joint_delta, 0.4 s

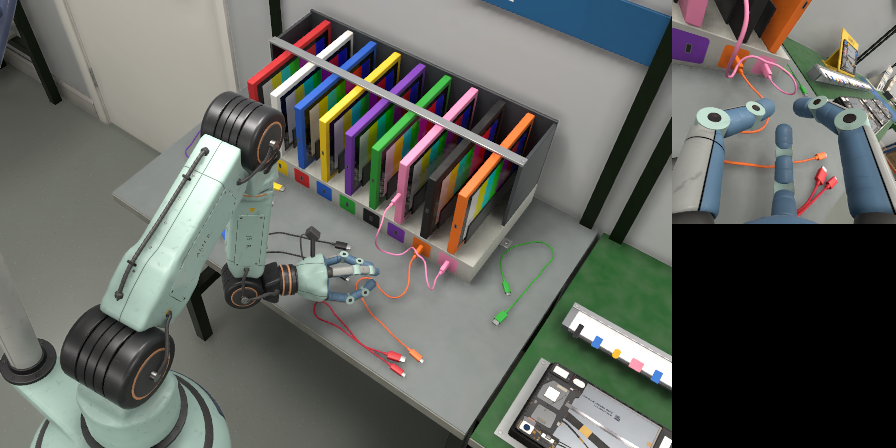R joints -9 53 137 49 -92 95, 439 -116 91, 75 -64 -18, -63 -77 12, 21, tips 0 -19 147, 16 9 147, -16 9 147. Torso joints 281. Base. Camera -185 -526 1205, 48 38 -79, 61 -79 -1

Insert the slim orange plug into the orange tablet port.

R475496499614527627491t500504500i496498499m504498500 B500500500
